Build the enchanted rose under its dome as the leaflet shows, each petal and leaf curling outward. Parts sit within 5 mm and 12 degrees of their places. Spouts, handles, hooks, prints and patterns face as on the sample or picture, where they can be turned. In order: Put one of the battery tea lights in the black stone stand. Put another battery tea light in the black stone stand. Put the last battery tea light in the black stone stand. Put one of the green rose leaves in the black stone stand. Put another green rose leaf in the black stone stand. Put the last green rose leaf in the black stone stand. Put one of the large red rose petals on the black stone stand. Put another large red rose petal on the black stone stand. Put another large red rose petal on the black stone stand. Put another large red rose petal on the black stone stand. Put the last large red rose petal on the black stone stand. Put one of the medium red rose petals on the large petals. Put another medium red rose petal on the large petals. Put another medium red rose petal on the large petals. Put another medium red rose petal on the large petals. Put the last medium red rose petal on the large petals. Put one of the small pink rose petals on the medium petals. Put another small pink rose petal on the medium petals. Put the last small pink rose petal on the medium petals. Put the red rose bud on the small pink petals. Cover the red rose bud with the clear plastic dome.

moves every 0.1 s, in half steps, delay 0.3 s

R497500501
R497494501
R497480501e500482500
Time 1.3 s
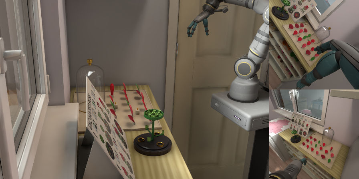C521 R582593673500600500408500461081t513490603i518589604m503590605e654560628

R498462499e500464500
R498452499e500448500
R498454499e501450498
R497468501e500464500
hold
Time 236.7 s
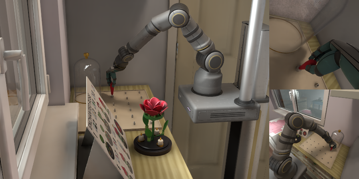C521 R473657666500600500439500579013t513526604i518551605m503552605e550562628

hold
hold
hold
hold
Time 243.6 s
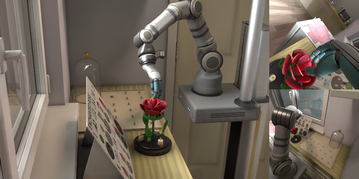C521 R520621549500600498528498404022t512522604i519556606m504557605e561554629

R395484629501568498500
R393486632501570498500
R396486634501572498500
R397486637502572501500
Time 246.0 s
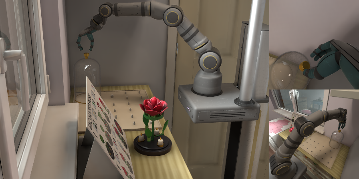C521 R443609661501600500402501522035t512516604i518563606m503563605e545565644

R500512500
R500524500
R499532502
R499532502
R500524500
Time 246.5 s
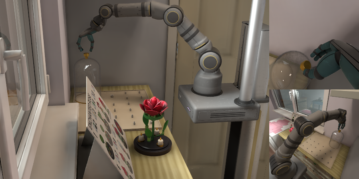C521 R443611661500600500402500522035t512516604i518563606m503563605e546565643

hold
hold
Rt500503501i500496500m500497500
Rt500505501i500494500m500495500
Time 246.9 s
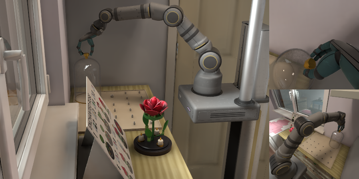C521 R443616661500600500402500522035t512516604i518563606m503563605e546565643

Rt500505500i500494500m500495500
Rt500506500i500493500m500495500
Rt500506500i500493500m500495500
Rt500505500i500498500m500494500
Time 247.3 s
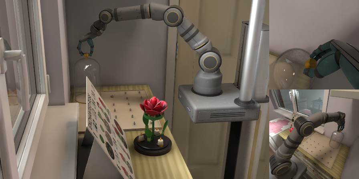C521 R443616661500600500402500522028t512519605i518559606m504559605e546565643

Rt501505498i500495498m500498499
Rt501514495i499490496m500496497
Rt502522492i499485494m500494496
Ri499486495
Rm500493498
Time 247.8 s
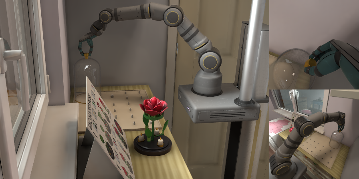C521 R443616661500600500402500522021t513522605i518555606m503556606e546565643

R499488502
R499478502t502521493m501493498
R499468502
R502466501t502522492i499485495
R500470500t502523492m500492497
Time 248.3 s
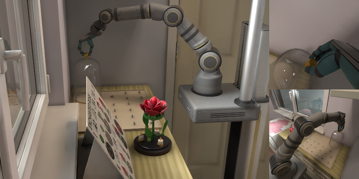C521 R442615661500600500402500522019t513523604i518554605m503555605e545565643

hold
R500490500
hold
hold
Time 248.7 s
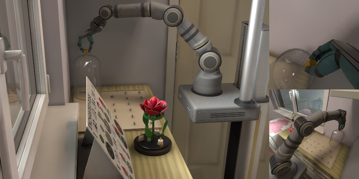C521 R442611661500600500402500522019t512523604i518553605m503556605e546565643

R502496501
R500494500
R499488497500502500500
R500482493500504500500
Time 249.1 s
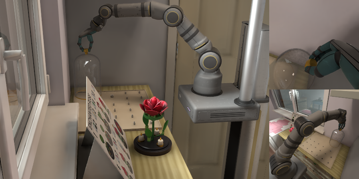C521 R442610661500600500402500522019t512523604i518554605m503555605e546565643

R500472484504504498500
R502462473507504495500
R503454455513502494500
R506448439518500492500
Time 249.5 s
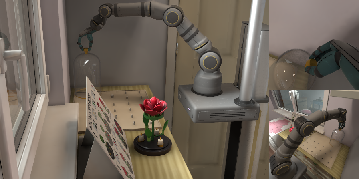C521 R442608660501600500403500523019t512523604i518554605m503556605e545565643

R511442418525494489500
R518440402529490487500
R524440387529482487500
R531444379529478487500
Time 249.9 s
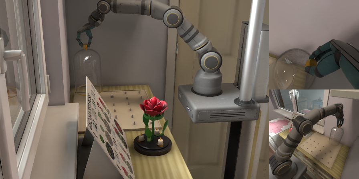C521 R443602654504600507403502524019t512523604i518554605m503555605e545566639

R541446374527472490500
R548448373523466492500
R559448375517462494500
R566448379512458495500
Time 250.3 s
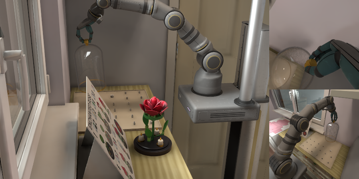C521 R448592634510596526401506513019t512523604i518554605m503556605e544566628

R573450383506456497500
R577450388503454499500
R583452393497454501500
R584454399494452499500
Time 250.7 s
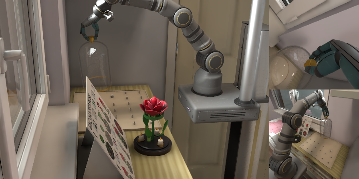C521 R458583614505593536401508491019t512523604i518554605m503556605e553560623

R588456405489452498500
R587458407488452497500
R588460412486452496500
R587462414485452494500
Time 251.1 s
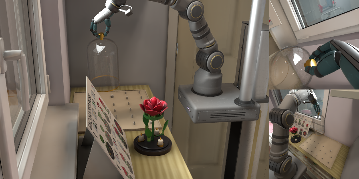C521 R469577598496594535405508469019t512523604i518554605m503556605e561555623

R587462419483452493500
R585462422483452490500
R585462422483452490500
R584462424484452488500
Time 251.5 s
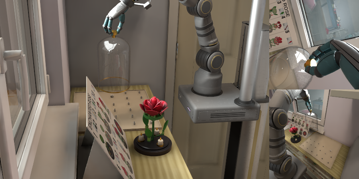C521 R483571583490596525417506444019t512523604i518554605m503556605e570551626

R585462422485452486500
R584464424485452486500
R580466426487454486500
R575470430487456486500
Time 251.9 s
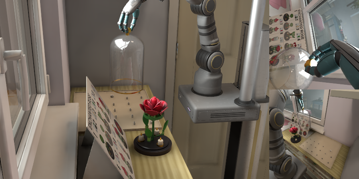C521 R499565568491599512439504421019t512523604i518554605m503556605e575550627

R568476435491460488500
R560482445491464488500
R548490456493470492500
R538494467495476493500
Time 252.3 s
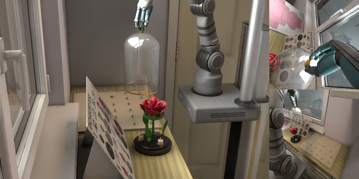C521 R511560557495600505458502409019t512523604i518554605m503556605e573551625

R526500478497482494500
R517502487498488496500
hold
R503502499t501523491m501491496
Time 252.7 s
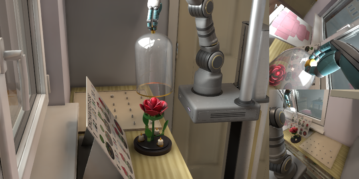C521 R519559549500600501475501403019t512523604i518554605m503556605e571552622

R501500503
hold
hold
hold
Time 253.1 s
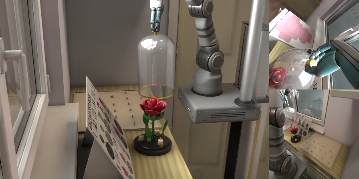C521 R521560548501600500478500402019t512523604i518553605m503555605e571552622

R499498502
R499500502
R499508502497498501500
R499520502496498502500
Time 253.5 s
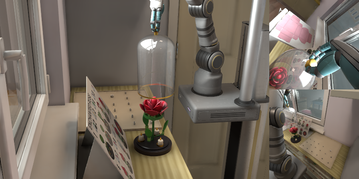C521 R521560548501600500478500403018t511524604i518553605m503556605e571552622

R500534504
R500550504
R500562504499502502500
R499574502
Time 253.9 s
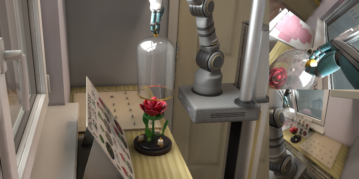C521 R521562548500600499478499402018t511524604i518553605m503556605e572551623

R499584502
R499592502500500500500
R499600502t503523492
R498606503
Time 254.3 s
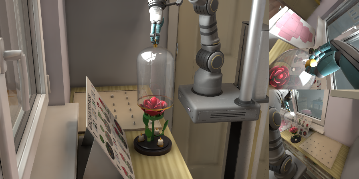C521 R521573548500600498478498403018t511524604i518553605m503556605e577549626

R501608503
R500606504
R501596503
R499582502
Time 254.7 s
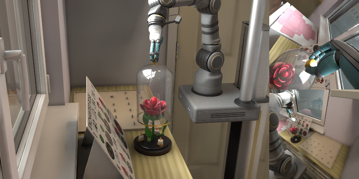C521 R521589548500600498478498402019t511523604i518553605m503556605e580549628

R499562502
R499544502
R500526504
hold
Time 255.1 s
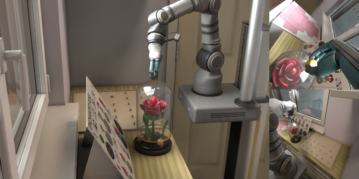C521 R521606548500600498478498402019t511523604i518553605m503556605e580549628

hold
R499496502t504523492
hold
hold
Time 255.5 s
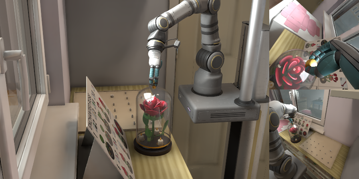C521 R521610548500600498478498402019t511523604i518553605m503556605e580549628

hold
hold
hold
R498496503
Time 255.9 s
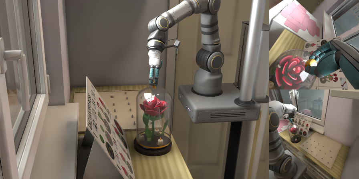C521 R521610548500600498478498402019t512523604i518553605m503555605e580549628

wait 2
R496498502
hold
R496500502
R497502505
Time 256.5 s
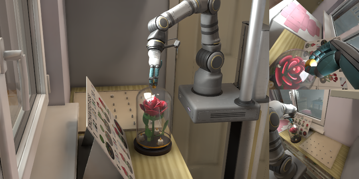C521 R521610548500600498478498402019t512523604i518553605m503555605e580549628

R497502505
R497504505
R498506503
R498510503
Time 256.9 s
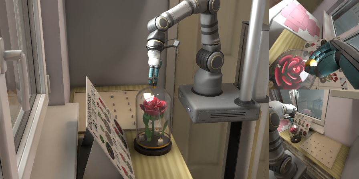C521 R520610548500600498478498402019t512523604i518553605m503555605e579549628

R499514502
R499514502
R499510502
hold
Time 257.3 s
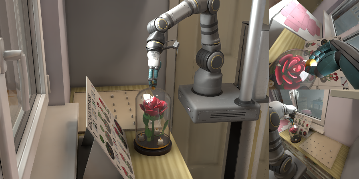C521 R520612549500600498478498402019t512523604i518553605m503555605e579549628

hold
hold
R498502503t501512497i500492498m501496499
R498498503t499500500i500499500m500500501
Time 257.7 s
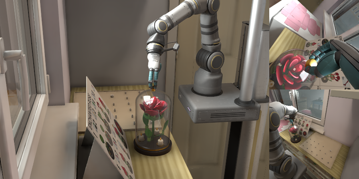C521 R520613548499600498478498402019t512523604i518553605m503555605e579549628

R501498503t500499500i500501500m500501500
Rt500499500i499501500m500502500
R501498503t500499499i500502499m500502499
R499494502t500498500i500502500m500503500
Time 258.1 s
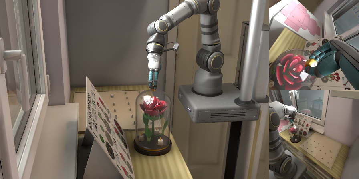C521 R520613549499600498478498402021t512522605i518554606m503556605e579549628

R498478503t500496500i500506500m500505500
R495460504m500504500
R483440518t500493500i499510499m500508500
R463432532t501492500m500507500
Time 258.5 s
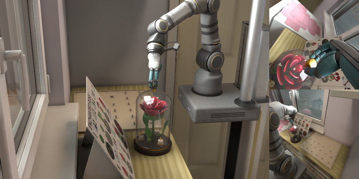C521 R520613549500600498478498402026t512520604i518558606m503559605e579549628

R438444552i500505500m500505500
R422462563t500497500
R425480561t500499500
R440488551
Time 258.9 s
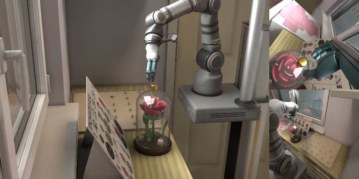C521 R516602552499600498478498402044t513512604i517568605m503568605e579549629

R463494532
hold
hold
hold
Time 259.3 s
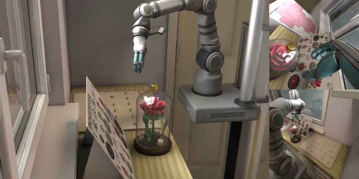C521 R506600560500600498478498402045t513510604i518568605m503568605e576550629

hold
hold
hold
hold
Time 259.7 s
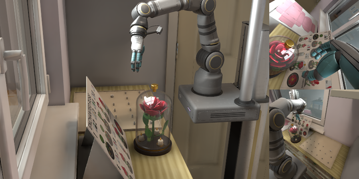C521 R505600561500600498478498402045t513510604i518568605m503568605e575550629

hold
hold
hold
hold
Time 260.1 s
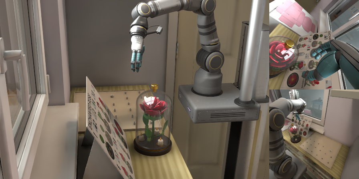C521 R505600561500600498478498402045t513510604i518568605m503568605e575550629

hold
hold
hold
hold
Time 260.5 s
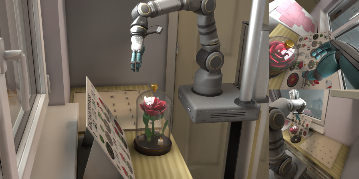C521 R505600561500600498478498402045t513510604i518568605m503568605e575550629

done
